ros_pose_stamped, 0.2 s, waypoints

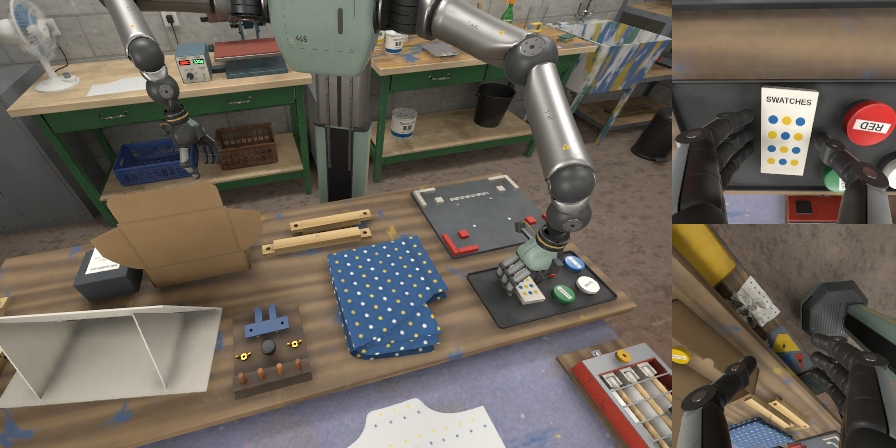R 416 -294 148, 0 17 -98, -100 0 0, 62, tips 0 -41 145, 23 39 147, 0 39 147, -23 39 147. L 500 643 21, 1 -1 -100, -43 90 -1, 69, tips 0 44 145, 23 -42 146, 0 -43 147, -23 -43 147. Base. Camera 1094 328 717, -68 -20 -71, -28 96 -1
right_pose: {position: {x: 0.4158, y: -0.2937, z: 0.1483}, orientation: {x: -0.703, y: 0.706, z: 0.062, w: 0.062}}
right_gripper: {position: 0.0620}
right_thumb: {thumb_x: 0.0000, thumb_y: -0.0412, thumb_z: 0.1448}
right_index: {index_x: 0.0230, index_y: 0.0386, index_z: 0.1467}
right_middle: {middle_x: 0.0000, middle_y: 0.0386, middle_z: 0.1468}
right_ring: {ring_x: -0.0230, ring_y: 0.0386, ring_z: 0.1468}
left_pose: {position: {x: 0.4995, y: 0.6430, z: 0.0213}, orientation: {x: -0.219, y: 0.976, z: -0.004, w: 0.005}}
left_gripper: {position: 0.0695}
left_thumb: {thumb_x: 0.0000, thumb_y: 0.0443, thumb_z: 0.1450}
left_index: {index_x: 0.0230, index_y: -0.0424, index_z: 0.1465}
left_middle: {middle_x: 0.0000, middle_y: -0.0428, middle_z: 0.1467}
left_ring: {ring_x: -0.0230, ring_y: -0.0427, ring_z: 0.1467}
base: {forward: 0.0000, left: 0.0000, turn_left: 0.000}

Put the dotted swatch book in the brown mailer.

right_pose: {position: {x: 0.4167, y: -0.2932, z: 0.1480}, orientation: {x: -0.699, y: 0.710, z: 0.062, w: 0.059}}
right_gripper: {position: 0.0616}
right_thumb: {thumb_x: 0.0000, thumb_y: -0.0408, thumb_z: 0.1450}
right_index: {index_x: 0.0230, index_y: 0.0389, index_z: 0.1468}
right_middle: {middle_x: 0.0000, middle_y: 0.0389, middle_z: 0.1468}
right_ring: {ring_x: -0.0230, ring_y: 0.0389, ring_z: 0.1468}
left_pose: {position: {x: 0.4979, y: 0.6433, z: 0.0205}, orientation: {x: -0.224, y: 0.975, z: 0.001, w: 0.007}}
left_gripper: {position: 0.0488}
left_thumb: {thumb_x: 0.0000, thumb_y: 0.0329, thumb_z: 0.1450}
left_index: {index_x: 0.0230, index_y: -0.0298, index_z: 0.1464}
left_middle: {middle_x: 0.0000, middle_y: -0.0311, middle_z: 0.1467}
left_ring: {ring_x: -0.0230, ring_y: -0.0305, ring_z: 0.1468}
base: {forward: 0.0002, left: -0.0004, turn_left: 0.000}
